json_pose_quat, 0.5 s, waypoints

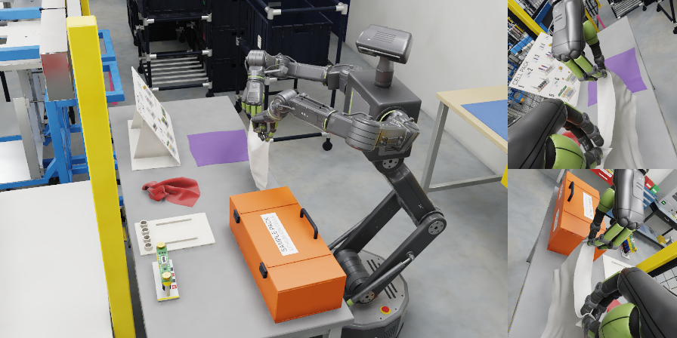R 460 -113 247, 0 0 -100, 36 93 0, 0, tips 16 43 122, 24 55 124, 7 55 124, -10 43 56, -22 42 51. L 464 43 253, -1 -1 -100, -41 91 0, 0, tips 16 -44 122, 24 -56 124, 6 -56 124, -10 -43 56, -22 -42 51. Base. Camera 965 1687 1257, -22 -80 -55, -97 25 3
{"right": {"position": [0.460, -0.113, 0.247], "rotation": [0.001, 0.186, 0.983, 0.000], "gripper": 0.000, "thumb": [0.016, 0.043, 0.122], "index": [0.024, 0.055, 0.124], "middle": [0.007, 0.055, 0.124], "ring": [-0.010, 0.043, 0.056], "little": [-0.022, 0.042, 0.051]}, "left": {"position": [0.464, 0.043, 0.253], "rotation": [0.004, 0.210, -0.978, 0.002], "gripper": 0.000, "thumb": [0.016, -0.044, 0.122], "index": [0.024, -0.056, 0.124], "middle": [0.006, -0.056, 0.124], "ring": [-0.010, -0.043, 0.056], "little": [-0.022, -0.042, 0.051]}, "base": [0.000, 0.000, 0.000]}

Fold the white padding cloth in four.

{"right": {"position": [0.459, -0.113, 0.217], "thumb": [0.017, 0.055, 0.117], "index": [0.022, 0.049, 0.122], "middle": [0.006, 0.048, 0.121], "ring": [-0.011, 0.043, 0.056], "little": [-0.021, 0.041, 0.052]}, "left": {"position": [0.462, 0.043, 0.224], "thumb": [0.017, -0.055, 0.117], "index": [0.022, -0.051, 0.122], "middle": [0.006, -0.050, 0.121], "little": [-0.021, -0.041, 0.051]}}
